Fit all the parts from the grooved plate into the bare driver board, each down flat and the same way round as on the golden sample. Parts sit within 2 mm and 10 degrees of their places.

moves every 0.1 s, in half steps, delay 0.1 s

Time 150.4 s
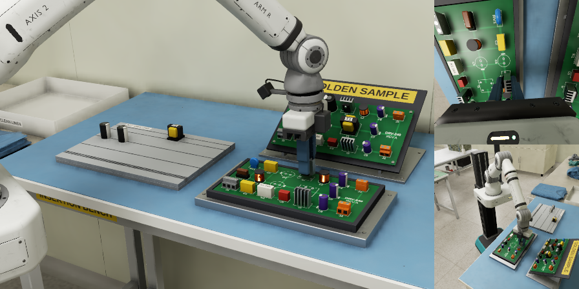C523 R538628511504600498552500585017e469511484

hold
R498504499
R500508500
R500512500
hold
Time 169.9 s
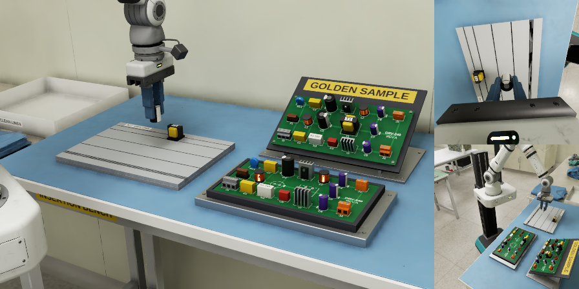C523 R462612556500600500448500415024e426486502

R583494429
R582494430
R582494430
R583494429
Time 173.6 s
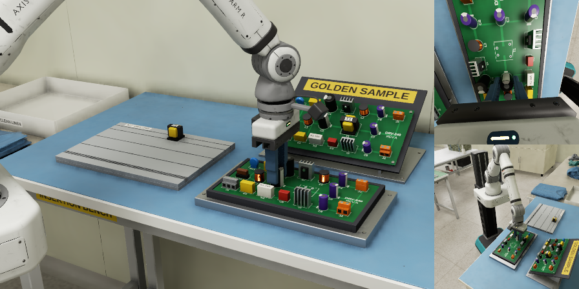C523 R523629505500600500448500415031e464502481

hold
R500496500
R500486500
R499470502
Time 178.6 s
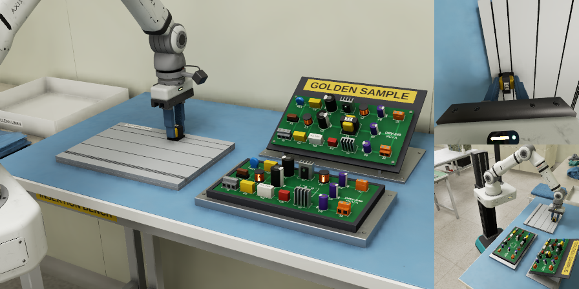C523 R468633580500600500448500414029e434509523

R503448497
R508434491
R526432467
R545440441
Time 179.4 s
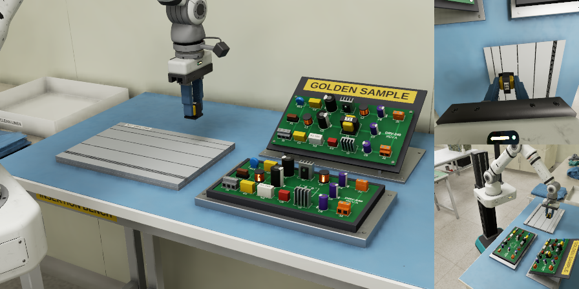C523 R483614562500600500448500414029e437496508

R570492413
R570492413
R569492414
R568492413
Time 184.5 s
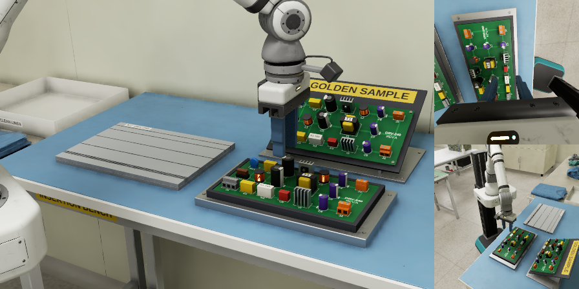C523 R523606487501600500448501415039e453488468

R444486455
R460490467
R474494479
R484496487
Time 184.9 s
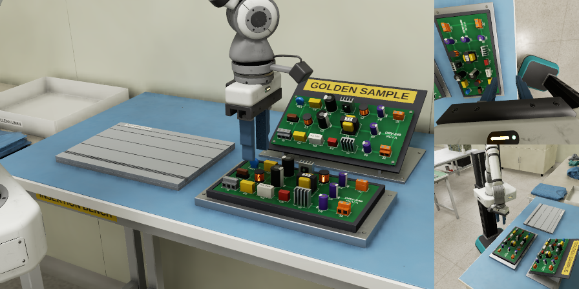C523 R511602477501600500448501415039e443481462

hold
hold
hold
hold
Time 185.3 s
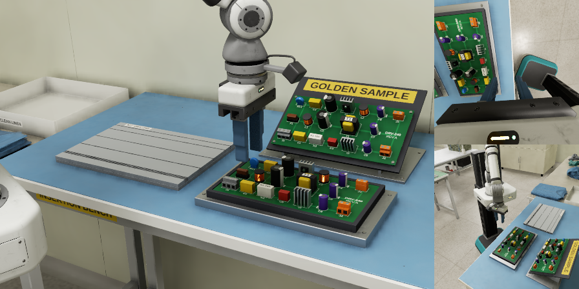C523 R509602475500600500448500415039e442480462

hold
hold
hold
hold
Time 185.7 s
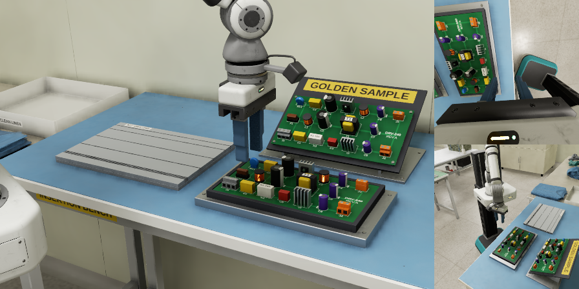C523 R509602475500600500448500415039e442480462

hold
hold
hold
hold
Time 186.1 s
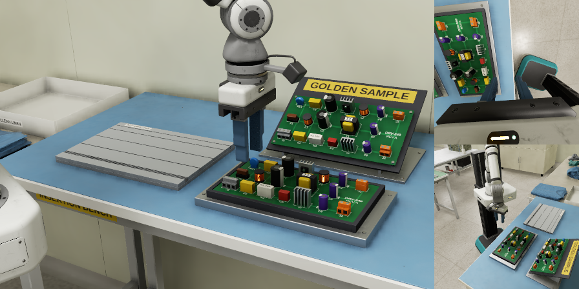C523 R509602475500600500448500415039e442480462

done
